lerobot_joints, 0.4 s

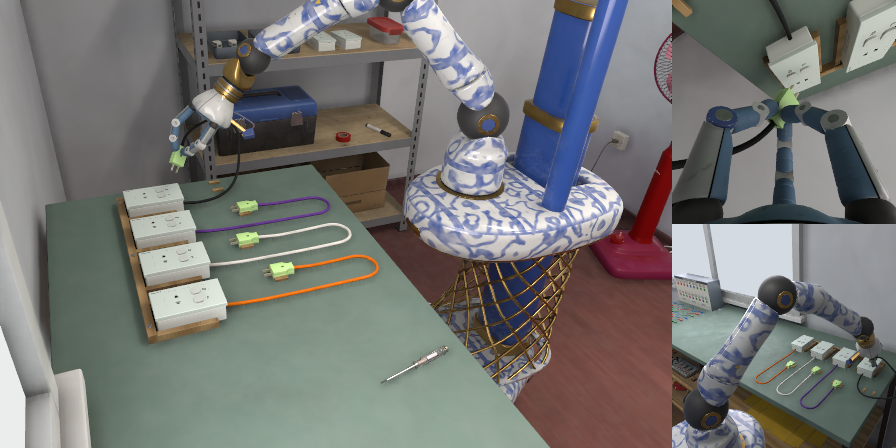R joints 23 34 -2 91 -134 -24 82, 679 -210 120, 64 1 -76, 62 58 53, 8, tips 0 -16 146, 4 2 142, -14 9 147. Torso joints 429. Base. Camera 861 966 686, -36 -76 -54, -92 40 5
{"j1.pos": 23.0, "j2.pos": 34.0, "j3.pos": -2.5, "j4.pos": 91.1, "j5.pos": -134.0, "j6.pos": -24.4, "j7.pos": 82.5, "grip.pos": 6, "thumb_x.pos": 0.0, "thumb_y.pos": -15.6, "thumb_z.pos": 145.8, "index_x.pos": 4.2, "index_y.pos": 2.3, "index_z.pos": 141.5, "middle_x.pos": -13.6, "middle_y.pos": 8.7, "middle_z.pos": 146.6, "t1.pos": 429.5, "forward.pos": 0.0, "left.pos": 0.0, "turn_left.pos": 0.0}

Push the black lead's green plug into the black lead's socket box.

{"j1.pos": 12.4, "j2.pos": 42.0, "j3.pos": -14.0, "j4.pos": 74.7, "j5.pos": -144.1, "j6.pos": -36.5, "j7.pos": 58.5, "grip.pos": 0, "thumb_x.pos": 0.0, "thumb_y.pos": -3.4, "thumb_z.pos": 139.6, "index_x.pos": 1.2, "index_y.pos": 0.3, "index_z.pos": 140.6, "middle_x.pos": 0.2, "middle_y.pos": -6.0, "middle_z.pos": 137.0, "t1.pos": 428.2, "forward.pos": 0.1, "left.pos": 0.0, "turn_left.pos": 0.0}
